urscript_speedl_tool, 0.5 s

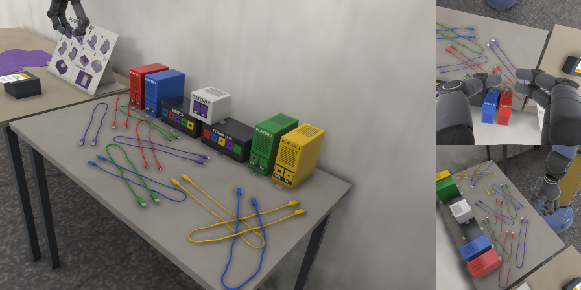R -453 314 1195, 0 100 0, -83 0 55, 22, tips 0 -23 159, 15 22 160, -15 22 160. Base. Camera 673, 5 50 87, 99 -11 0

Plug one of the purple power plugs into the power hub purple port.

speedl(in_tool([-0.003, -0.131, 0.071, 0.00, 0.00, 0.04]), a=5)
rq_move(217)
set_thumb([0.000, 0.000, 0.000])
set_index([0.000, 0.000, 0.000])
set_middle([0.000, 0.000, 0.000])
set_base([0.000, 0.000, -0.002])
